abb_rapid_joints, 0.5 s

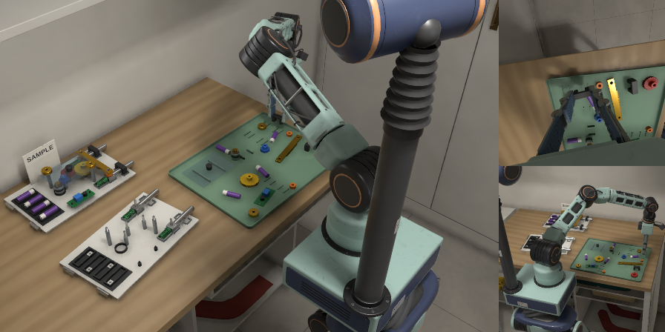R joints 10 67 -56 68 56 74 18, 527 -361 66, -1 7 -100, -99 -12 0, 35. Torso joints 365. Base. Camera -357 794 1068, 50 -58 -64, -75 -66 0
MoveAbsJ [9.7,67.1,-56.5,68.3,55.8,74.3,17.7], vmax, fine, tool0;
g_MoveTo 35.0;
Set_torso [364.6];
Set_base [0.0,0.0,0.0];

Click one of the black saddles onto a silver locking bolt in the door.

MoveAbsJ [-12.4,56.5,-61.0,93.3,55.6,67.9,18.8], vmax, fine, tool0;
g_MoveTo 26.3;
Set_torso [366.2];
Set_base [-0.2,0.0,0.0];
